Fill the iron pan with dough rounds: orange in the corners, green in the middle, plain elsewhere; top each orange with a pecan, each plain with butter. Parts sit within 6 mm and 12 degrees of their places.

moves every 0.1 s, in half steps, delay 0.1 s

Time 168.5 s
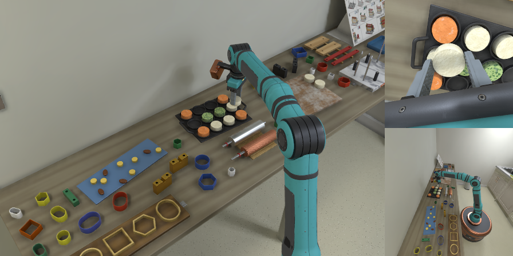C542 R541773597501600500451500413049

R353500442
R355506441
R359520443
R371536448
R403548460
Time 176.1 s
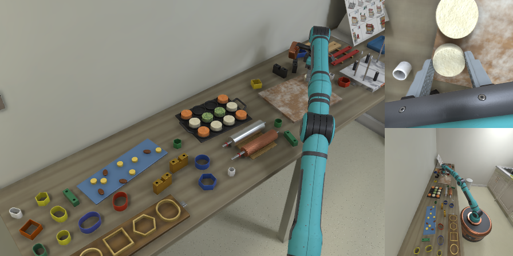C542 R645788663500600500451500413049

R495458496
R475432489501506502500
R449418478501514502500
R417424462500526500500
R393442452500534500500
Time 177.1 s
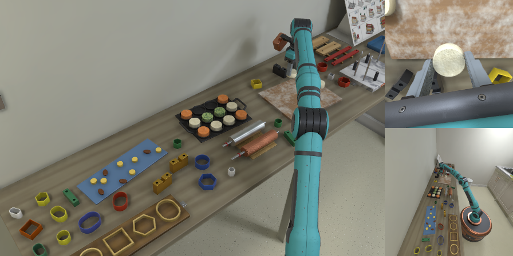C542 R613773651500600500425500434049

R364496443501542501500
R364494443502542501500
R362494443500542500500
R362496441500542500500
R363496442500544500500
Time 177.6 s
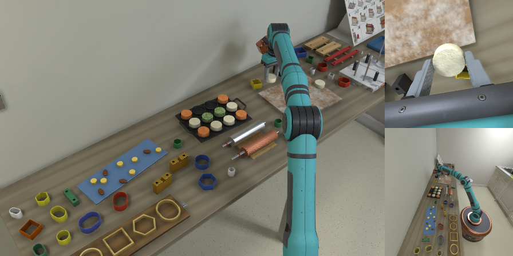C542 R589773641500600500411500455049

R363496443499544502500
R363494444499542502500
R363496443499542502500
R364494443502542501500
R363496443500542500500
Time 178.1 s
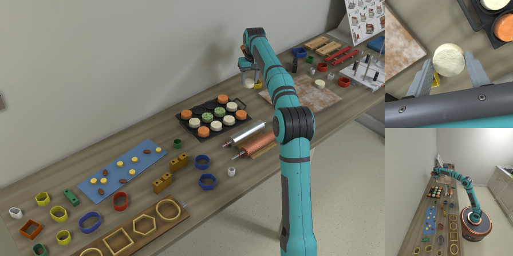C542 R559773630500600500401500486049

R363496442500542500500
R362502442500542502500
R365510444500542502500
R372522446500542502500
R383536450500540500500
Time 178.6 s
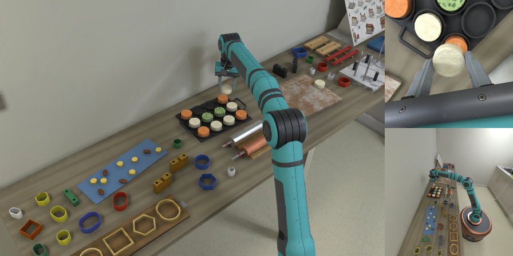C542 R533775619500600500401500514049

R412548462500532500500
R444550475500520500500
R472536487
R490520493
R497506497501502502500
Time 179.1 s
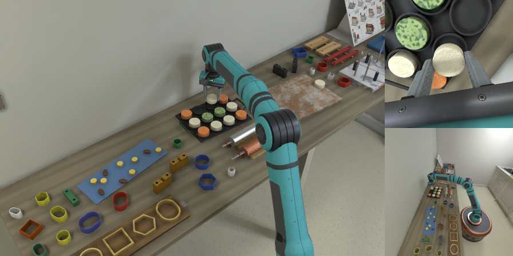C542 R521783614500600500404500529049

hold
R501496498
hold
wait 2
R499510498
R499524498
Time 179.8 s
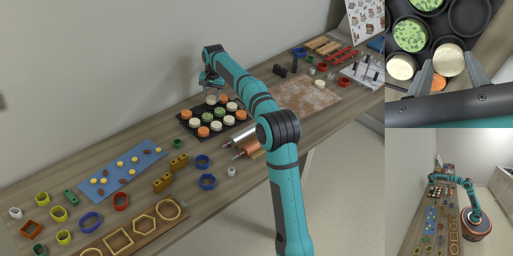C542 R521784614499600500404499529049

R499532498
R501530498
R501520498
R501512498
hold
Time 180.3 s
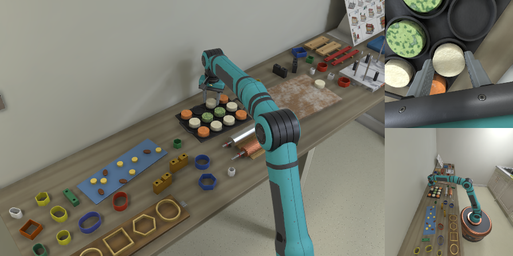C542 R521789614499600500404499529049

R501502498499500498508
hold
hold
hold
hold
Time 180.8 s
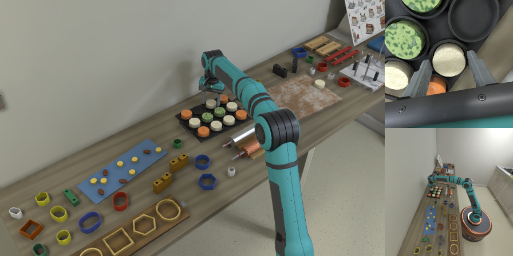C542 R521790614500600500404500529057

hold
R501478498
R506458498
R531434505
R563424514
R599434524
R623452532
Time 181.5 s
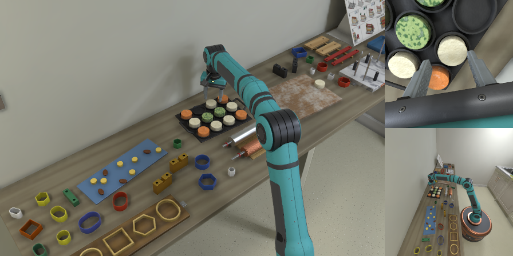C542 R526781616500600500404500529057

R636472534
R643484536
R645490536
R645494538
R645496538
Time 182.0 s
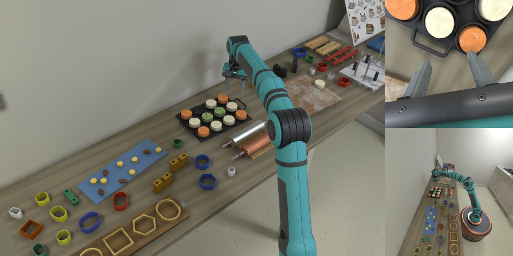C542 R552777623500600500404500529057

R645498538
R647496537
R646496535
R646496535
R645498536
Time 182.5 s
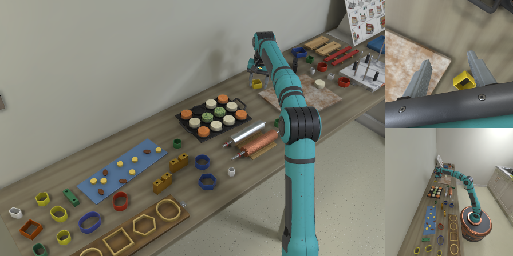C542 R578777630500600500404500529057

R645498538
R645496538
R645498538
R645496536
R646498535
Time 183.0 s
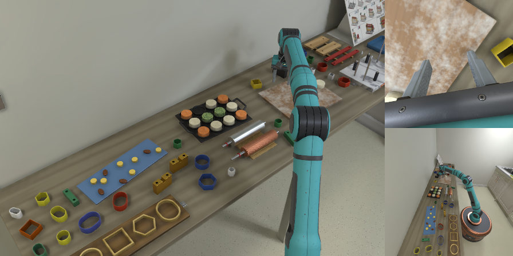C542 R606777638500600500404500529057

R646498535
R646500535
R645502536
R641508537
R634516535
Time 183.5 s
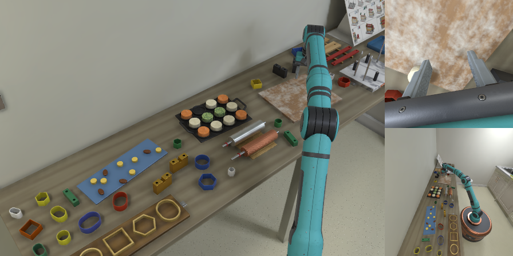C542 R637777646500600500404500529057

R606526526
R576532517
R542524508
hold
R506502500
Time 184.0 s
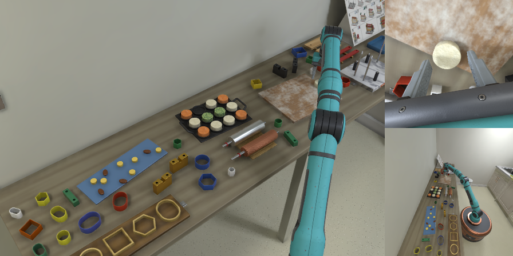C542 R654782651500600500404500529057

hold
hold
hold
R501512496
R499526496
R499532496501500502500
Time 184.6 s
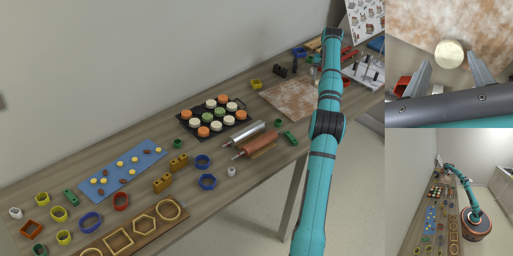C542 R655784651500600500404500529057

R499526498
R501516498
R501506498
hold
R501498498502500499491
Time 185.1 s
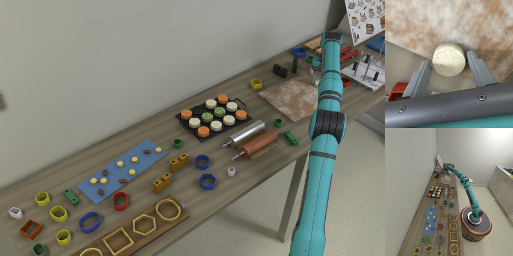C542 R655788651499600500404500529057

hold
hold
R499496498500500500500
hold
hold
R501496496
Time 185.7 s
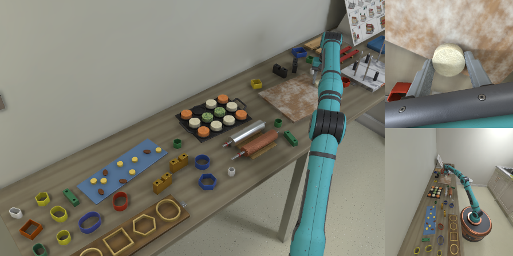C542 R655788651500600500404500529049

hold
hold
hold
hold
R499476498
R495454497
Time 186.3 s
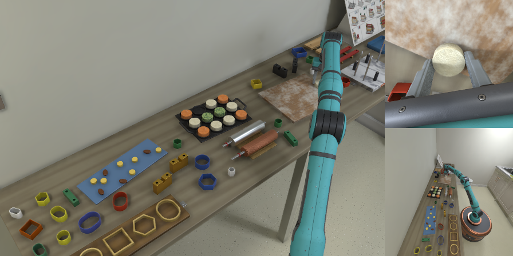C542 R655788651500600500404500529049

R471428488
R441416478
R404424467500502500500
R376444458
R361468455
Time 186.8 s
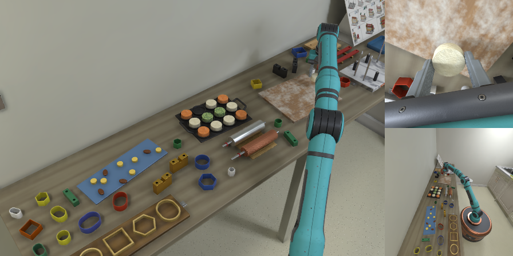C542 R645776648500600500404500530049

R353482452500502500500
R352490450
R352494450
R350496451500502500500
R350496452
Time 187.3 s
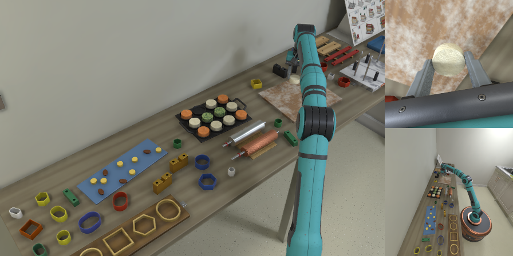C542 R617773639500600500405500531049

R350496452
R351496450501502502500
R351494450501502502500
R351496451
R351496451501502502500
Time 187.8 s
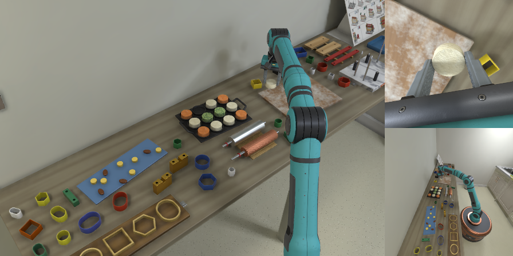C542 R584773629500600500405500532049

R352496451
R352496449500502500500
R351496450500502500500
R349496451
R351496451501502502500
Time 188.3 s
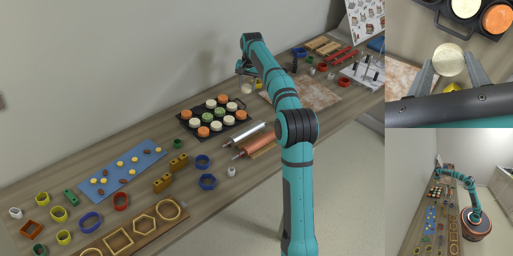C542 R558773621500600500406500533049

R351494451501502502500
R351496451
R351500452498502501500
R352508452498502501500
R357522452
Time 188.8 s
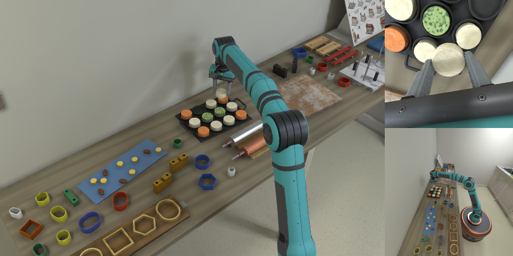C542 R526774611500600500406500534049

R368536455501502502500
R399548465501502502500
R436552477
R468540489
hold
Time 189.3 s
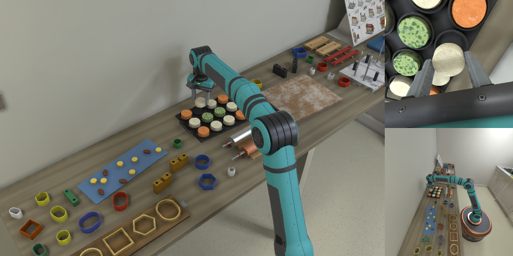C542 R508782606500600500407500536049

hold
hold
hold
hold
R500510496
R500522496
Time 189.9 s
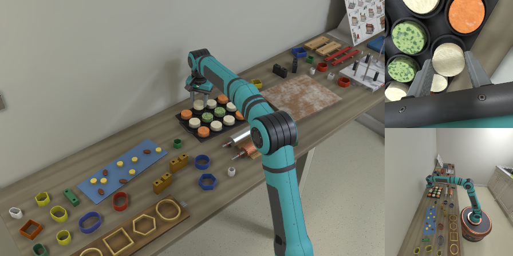C542 R506784605500600500407500536049

R500530496
R501528497
R501520497
R501512497
R501506497
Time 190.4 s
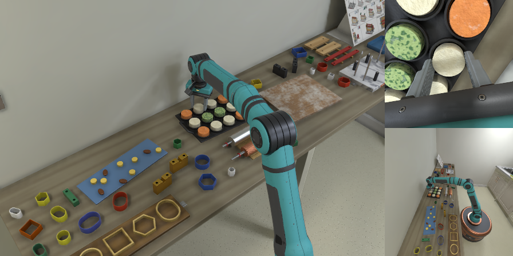C542 R506789605500600500407500536049

R501502497500500500508
hold
hold
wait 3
R499476498
R495456493
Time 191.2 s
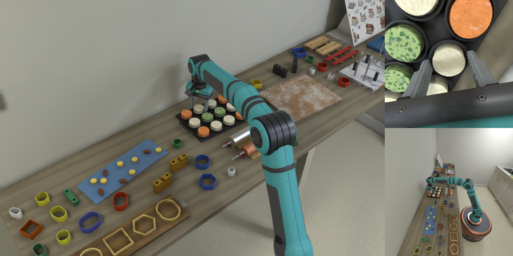C542 R506790605500600500407500536057

R474432471500498500500
R452424446500494500469
R425434419502488499500
R408452402500486500500
R398472392500484500500
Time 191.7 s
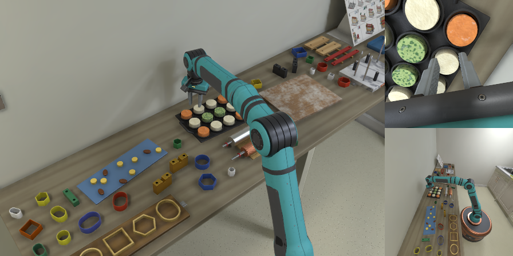C542 R499779597500600500405500532026

R393484388500482500500
R392492387500482500500
R391494385500482500500
R392498385500482500500
R392498385500482500500
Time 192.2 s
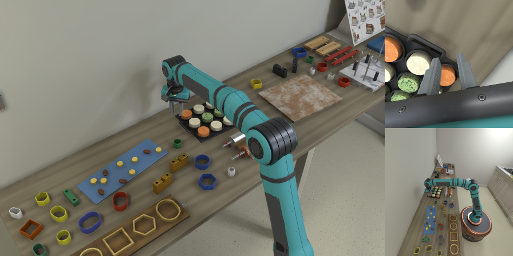C542 R480776578500600501402500522026

R393496385498482502500
R392498385498484502500
R392498387498484502500
R393496387500484500500
R393496387500482500500
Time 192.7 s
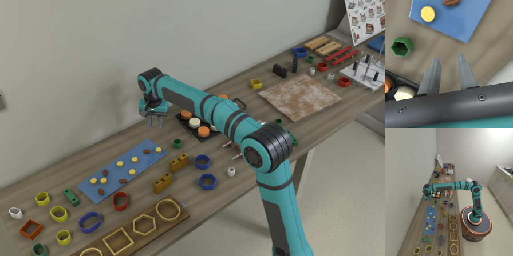C542 R456777554500600500400500509026

R392496385500482500500
R393498384500482500500
R392498386500482502500
R393502385498482502500
R393506387498484502500
